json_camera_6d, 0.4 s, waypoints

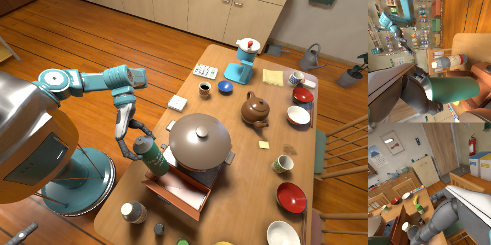R -302 278 355, 66 -21 72, 53 81 -26, 96, tips 15 -12 123, 21 106 124, 4 106 125. L -124 76 537, 66 67 35, 48 -73 49, 59, tips 15 -10 125, 21 -85 125, 4 -83 125. Camera 780, 5 -53 -85
{"right": {"position": [-0.302, 0.278, 0.355], "rotation": [0.526, -0.555, -0.645, 0.532, 0.806, -0.259], "gripper": 0.096, "thumb": [0.015, -0.012, 0.123], "index": [0.021, 0.106, 0.124], "middle": [0.004, 0.106, 0.125]}, "left": {"position": [-0.124, 0.076, 0.537], "rotation": [-0.579, 0.155, 0.800, 0.479, -0.730, 0.488], "gripper": 0.059, "thumb": [0.015, -0.010, 0.125], "index": [0.021, -0.085, 0.125], "middle": [0.004, -0.083, 0.125]}}

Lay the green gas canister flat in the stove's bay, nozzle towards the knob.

{"right": {"position": [-0.302, 0.278, 0.355], "rotation": [0.525, -0.555, -0.645, 0.533, 0.806, -0.259], "gripper": 0.096, "thumb": [0.015, -0.012, 0.123], "index": [0.021, 0.106, 0.124], "middle": [0.004, 0.106, 0.125]}, "left": {"position": [-0.109, 0.097, 0.547], "rotation": [-0.541, 0.156, 0.826, 0.517, -0.714, 0.473], "gripper": 0.044, "thumb": [0.016, -0.043, 0.118], "index": [0.020, -0.064, 0.123], "middle": [0.004, -0.071, 0.123]}}
